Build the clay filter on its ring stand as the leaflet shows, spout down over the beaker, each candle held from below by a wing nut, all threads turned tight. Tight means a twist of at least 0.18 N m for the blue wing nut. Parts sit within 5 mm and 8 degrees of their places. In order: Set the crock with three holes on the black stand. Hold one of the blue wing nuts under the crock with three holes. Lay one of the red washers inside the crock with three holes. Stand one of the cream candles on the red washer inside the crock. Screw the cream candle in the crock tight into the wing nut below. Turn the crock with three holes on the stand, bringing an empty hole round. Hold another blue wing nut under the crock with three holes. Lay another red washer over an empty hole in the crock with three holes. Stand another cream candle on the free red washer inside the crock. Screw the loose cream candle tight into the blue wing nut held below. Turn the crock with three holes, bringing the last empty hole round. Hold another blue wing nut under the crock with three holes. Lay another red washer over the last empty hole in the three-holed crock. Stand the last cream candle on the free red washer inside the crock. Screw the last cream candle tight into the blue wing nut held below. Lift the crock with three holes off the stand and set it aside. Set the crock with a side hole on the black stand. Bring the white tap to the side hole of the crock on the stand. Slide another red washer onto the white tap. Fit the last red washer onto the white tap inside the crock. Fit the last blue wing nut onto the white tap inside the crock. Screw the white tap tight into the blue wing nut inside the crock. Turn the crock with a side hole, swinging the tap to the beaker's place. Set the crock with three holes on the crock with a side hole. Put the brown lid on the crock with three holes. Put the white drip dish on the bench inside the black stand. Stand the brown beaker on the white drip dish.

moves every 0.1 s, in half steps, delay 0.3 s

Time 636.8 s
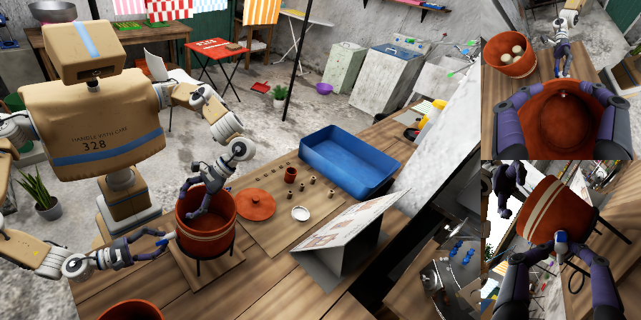C540 R458682361591493541527584453014t500485645i500515646e346656349 L476649369436571470458501591084t500550646i500450647e484605445

Li500494499
hold
hold
L501502542486514495500t500487500i500513500e544480547
L504506581471528487500i500512500
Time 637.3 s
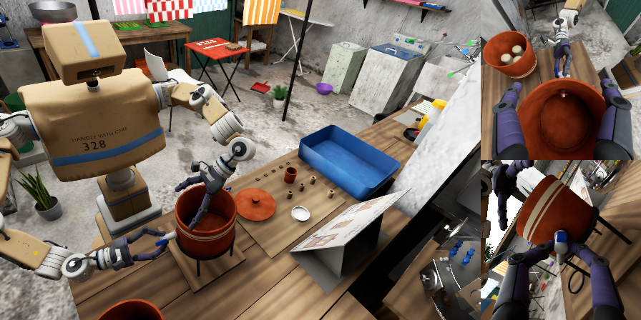C540 R458682361591493541527584453014t500485645i500515646e346656349 L476649369436571470458501591126t500575646i500426646e484605445

L507504609460540478500t500488500i500511500
L505506614455546474500t500493500i500511500
L503506610453548474500t500494500i500511500
L504506603455548474500t500495500i500511500
L504508600457550473500t500495500i500511500
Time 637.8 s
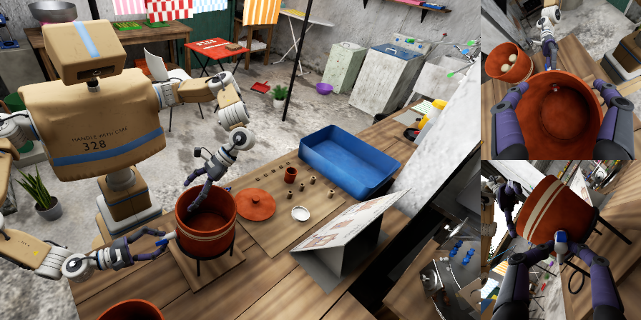C540 R458681361591493541527584453014t500485645i500515646e346656349 L478651387438571468484529594104t500560646i500440647e501598469

L506510596458552474500t500493500i500511500
L511518590460552473500t500492500i500511500
L517524584460552473500t500492500i500511500
L523532577460552473500t500492500i500512500e510524553
L529540571461554474500t500492500i500512500e514536546
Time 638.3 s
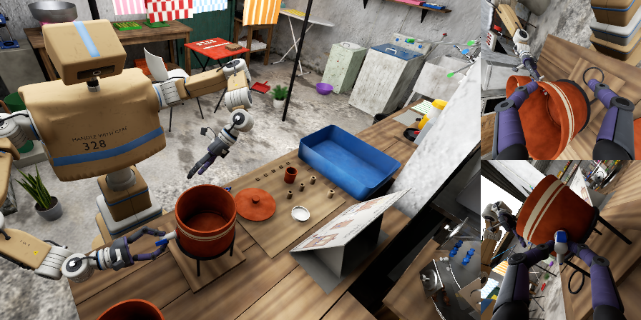C540 R458682361591493541527584453014t500485645i500515646e346656349 L480654412440572465533561572077t500550646i500457647e508598496

L531548563462554473500t500492500i500512500e511534532
L536552556462554473500t500489500i500513500e509532522
L540556551462554473500t500488500i500513500e509534514
L541556547464554474500t500488500i500507500e509532505
L539558546463556476500t500488500i500506500e507528501
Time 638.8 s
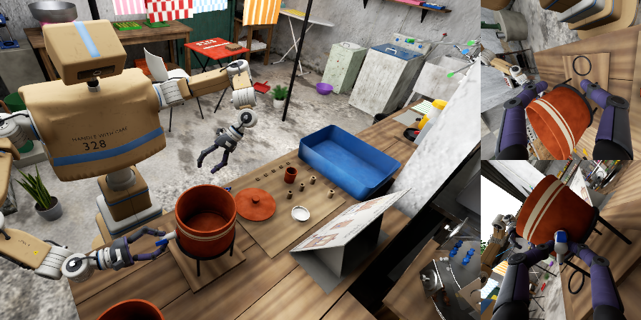C540 R458682361591494541527584453014t500485645i500515646e346656349 L488666429442574466572566521047t500538646i500474647e511606509

L539556546464556477500t500487500e508528500
L541558547464556477500t500498499i500506498e508526497
L542560548461556477500t500496498i500510497e505526491
L542560548463556478500t500498499i500502499e505524483
L544562550463558478500t500493499i500504499e506520476
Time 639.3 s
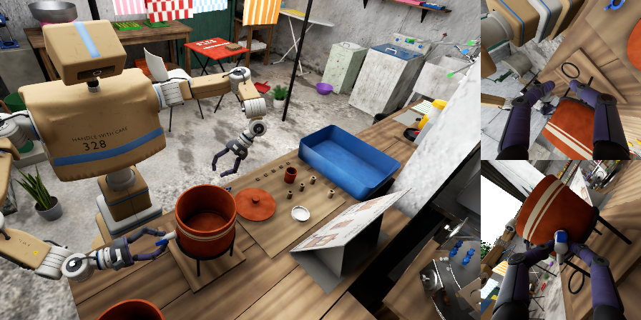C540 R458681361591494541527584453014t500485645i500515646e346656349 L499681441441575470580548463019t500520646i500484647e513614512

L545568551461560480500t500494499i500504499e508522466
L544572550463556481500e505528460
L535572541466550484500t500501502i500495502e507536457
L525564529471542487500t500502502e503540456
L512540517483526492500
